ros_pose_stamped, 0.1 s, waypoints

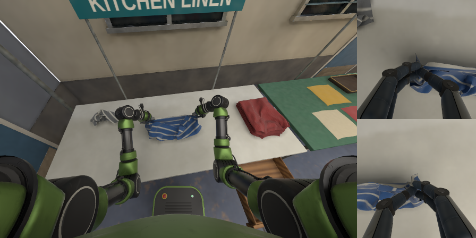R 620 -142 932, 37 6 -93, 16 -99 0, 0, tips 0 -8 144, 12 0 146, -12 3 146. L 571 216 932, 37 6 -93, 17 -99 0, 0, tips 0 8 142, 12 0 145, -12 -2 145. Base. Head 0 55. Camera 106 0 1620, 57 0 -82, 0 -100 0
right_pose: {position: {x: 0.6198, y: -0.1417, z: 0.9321}, orientation: {x: -0.979, y: -0.080, z: -0.189, w: 0.016}}
right_gripper: {position: 0.0000}
right_thumb: {thumb_x: 0.0000, thumb_y: -0.0081, thumb_z: 0.1444}
right_index: {index_x: 0.0115, index_y: 0.0001, index_z: 0.1460}
right_middle: {middle_x: -0.0115, middle_y: 0.0027, middle_z: 0.1456}
left_pose: {position: {x: 0.5705, y: 0.2158, z: 0.9315}, orientation: {x: -0.979, y: -0.083, z: -0.188, w: 0.015}}
left_gripper: {position: 0.0000}
left_thumb: {thumb_x: 0.0000, thumb_y: 0.0082, thumb_z: 0.1425}
left_index: {index_x: 0.0115, index_y: -0.0003, index_z: 0.1446}
left_middle: {middle_x: -0.0115, middle_y: -0.0020, middle_z: 0.1453}
base: {forward: 0.0000, left: 0.0000, turn_left: 0.000}
head: {pan: 0.000, tilt: 0.960}

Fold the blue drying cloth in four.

right_pose: {position: {x: 0.6228, y: -0.1395, z: 0.9467}, orientation: {x: -0.979, y: -0.081, z: -0.184, w: 0.014}}
right_thumb: {thumb_x: 0.0000, thumb_y: 0.0227, thumb_z: 0.1245}
right_index: {index_x: 0.0115, index_y: -0.0243, index_z: 0.1309}
right_middle: {middle_x: -0.0115, middle_y: -0.0206, middle_z: 0.1320}
left_pose: {position: {x: 0.5780, y: 0.2187, z: 0.9463}, orientation: {x: -0.979, y: -0.083, z: -0.185, w: 0.015}}
left_thumb: {thumb_x: 0.0000, thumb_y: -0.0173, thumb_z: 0.1267}
left_index: {index_x: 0.0115, index_y: 0.0204, index_z: 0.1318}
left_middle: {middle_x: -0.0115, middle_y: 0.0206, middle_z: 0.1315}
base: {forward: 0.0001, left: 0.0001, turn_left: 0.000}
head: {pan: -0.001, tilt: 0.957}
